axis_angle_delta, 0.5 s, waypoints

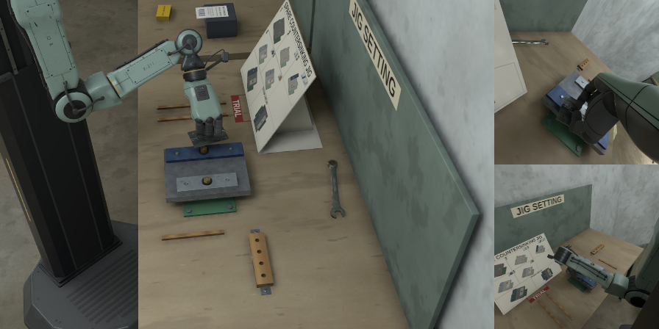R 317 287 92, 1 0 -100, 88 -47 0, 0, tips 22 45 129, 25 66 131, 8 54 76, -14 52 67. Base. Camera 1279 -557 1223, -50 51 -70, 72 70 0

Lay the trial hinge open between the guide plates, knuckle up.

position: 6.8 -5.7 -0.9; rotation: 0.00 0.05 -1.00 10.3; gripper: 0.0; thumb: 0.1 0.6 -0.3; index: 0.1 -0.6 -0.3; middle: 0.0 0.0 0.0; ring: 0.0 0.0 0.0
base: 0.0 0.0 0.0
